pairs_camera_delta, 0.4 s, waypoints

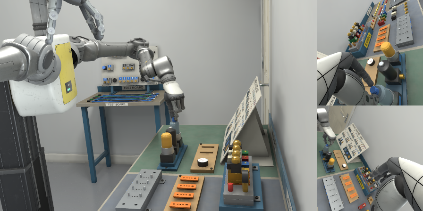R -214 -174 839, 8 97 24, 93 -16 33, 104, tips 9 -10 133, 25 112 135, 7 113 135, -11 113 131. L 65 46 1395, 11 97 24, -36 -18 91, 10, tips 16 -33 134, 17 -69 136, 7 -48 72, -11 -43 66. Base. Camera 535, -8 -97 -24

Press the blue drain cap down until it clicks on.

R: position x=+0 y=+0 z=+0 thumb thumb_x=+0 thumb_y=+0 thumb_z=+0 index index_x=+0 index_y=+0 index_z=+0 ring ring_x=+0 ring_y=+0 ring_z=+0 | L: position x=-1 y=-11 z=-3 grip=-1 thumb thumb_x=+0 thumb_y=+0 thumb_z=+0 index index_x=-1 index_y=+0 index_z=+0 middle middle_x=+0 middle_y=+0 middle_z=+8 ring ring_x=+0 ring_y=+0 ring_z=+4 | base forward=+0 left=+0 turn_left=+0.0
